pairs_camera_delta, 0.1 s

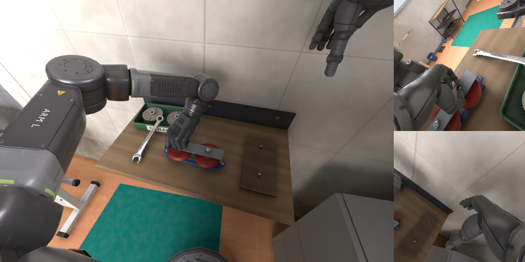R 250 -150 339, 2 68 73, 24 -71 66, 96, tips 15 -12 123, 21 106 124, 4 106 125, -13 107 122, -28 104 102. L -61 51 603, 1 68 73, 70 -53 48, 5, tips 17 -32 107, 18 -60 108, 7 -45 63, -10 -43 56, -22 -42 51. Base. Head 14 46. Camera 1415, -2 -68 -73

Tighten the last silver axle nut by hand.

R: position x=+0 y=+0 z=+0 | L: position x=+0 y=+0 z=-1 rotation rx=-0.1 ry=-0.4 rz=-1.0 grip=+1 thumb thumb_x=+0 thumb_y=+1 thumb_z=+0 index index_x=+0 index_y=-1 index_z=+0 middle middle_x=+0 middle_y=+0 middle_z=+0 ring ring_x=+0 ring_y=+1 ring_z=+0 little little_x=+0 little_y=+0 little_z=+0 | base forward=+0 left=+0 turn_left=+0.0
